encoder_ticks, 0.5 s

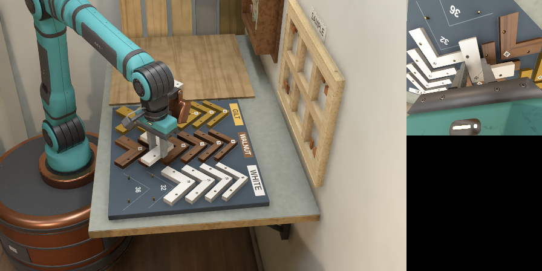R joints 62 6 93 0 81 -101, 367 -579 81, 0 1 -100, -62 78 1, 31. Camera 254 -1600 946, 18 76 -62, 97 -23 0
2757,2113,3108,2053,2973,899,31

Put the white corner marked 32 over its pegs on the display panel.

2813,2204,3020,2048,2963,838,0
